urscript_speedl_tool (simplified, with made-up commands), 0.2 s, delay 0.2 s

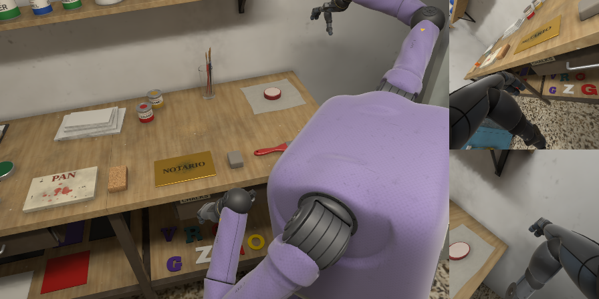R 339 569 1394, -13 99 6, -25 -9 96, 83, tips 17 -31 91, 26 113 92, 7 113 92. L -100 857 669, 0 100 0, 83 0 -56, 83, tips 17 11 104, 26 -92 107, 7 -92 107. Camera 881, -6 64 76, 100 9 0

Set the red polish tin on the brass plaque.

right: speedl(in_tool([-0.051, 0.052, 0.187, 0.10, 0.06, 0.07]), a=5)
right: rq_move(0)
right: set_thumb([0.000, 0.000, 0.000])
right: set_index([0.000, 0.000, 0.000])
right: set_middle([0.000, 0.000, 0.000])
left: speedl(in_tool([0.000, 0.000, 0.000, 0.00, 0.00, 0.00]), a=5)
left: rq_move(0)
left: set_thumb([0.000, 0.000, 0.000])
left: set_index([0.000, 0.000, 0.000])
left: set_middle([0.000, 0.000, 0.000])
